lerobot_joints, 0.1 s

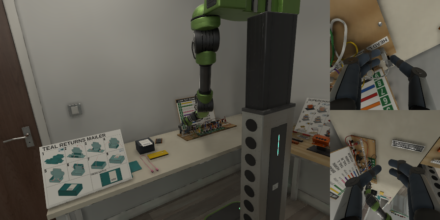R joints 67 5 102 61 -99 122, 364 -516 237, 24 32 -92, -94 -17 -31, 16, tips 0 -17 145, 12 16 147, -12 16 147. L joints -31 14 57 111 68 125, 596 77 53, 49 10 -87, 44 83 34, 21, tips 0 20 145, 12 -19 147, -12 -18 146. Torso joints 764. Base. Camera -649 822 604, 88 -41 -23, -44 -89 -9
{"right_j1.pos": 66.9, "right_j2.pos": 5.2, "right_j3.pos": 101.8, "right_j4.pos": 61.1, "right_j5.pos": -99.3, "right_j6.pos": 121.6, "right_grip.pos": 12, "right_thumb_x.pos": 0.0, "right_thumb_y.pos": -16.8, "right_thumb_z.pos": 145.5, "right_index_x.pos": 11.5, "right_index_y.pos": 16.0, "right_index_z.pos": 146.6, "right_middle_x.pos": -11.5, "right_middle_y.pos": 16.1, "right_middle_z.pos": 146.8, "left_j1.pos": -30.8, "left_j2.pos": 13.7, "left_j3.pos": 57.1, "left_j4.pos": 111.5, "left_j5.pos": 67.6, "left_j6.pos": 124.8, "left_grip.pos": 17, "left_thumb_x.pos": 0.0, "left_thumb_y.pos": 19.9, "left_thumb_z.pos": 145.4, "left_index_x.pos": 11.5, "left_index_y.pos": -18.6, "left_index_z.pos": 146.6, "left_middle_x.pos": -11.5, "left_middle_y.pos": -17.9, "left_middle_z.pos": 146.2, "t1.pos": 764.5, "forward.pos": 0.0, "left.pos": 0.0, "turn_left.pos": 0.0}

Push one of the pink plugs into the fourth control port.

{"right_j1.pos": 66.9, "right_j2.pos": 5.2, "right_j3.pos": 101.8, "right_j4.pos": 61.1, "right_j5.pos": -99.3, "right_j6.pos": 121.6, "right_grip.pos": 12, "right_thumb_x.pos": 0.0, "right_thumb_y.pos": -16.7, "right_thumb_z.pos": 145.5, "right_index_x.pos": 11.5, "right_index_y.pos": 15.9, "right_index_z.pos": 146.6, "right_middle_x.pos": -11.5, "right_middle_y.pos": 16.6, "right_middle_z.pos": 147.0, "left_j1.pos": -31.9, "left_j2.pos": 9.3, "left_j3.pos": 69.9, "left_j4.pos": 114.5, "left_j5.pos": 71.8, "left_j6.pos": 117.1, "left_grip.pos": 17, "left_thumb_x.pos": 0.0, "left_thumb_y.pos": 19.8, "left_thumb_z.pos": 145.3, "left_index_x.pos": 11.5, "left_index_y.pos": -18.7, "left_index_z.pos": 146.7, "left_middle_x.pos": -11.5, "left_middle_y.pos": -17.8, "left_middle_z.pos": 146.3, "t1.pos": 764.5, "forward.pos": -0.1, "left.pos": 0.2, "turn_left.pos": 0.0}
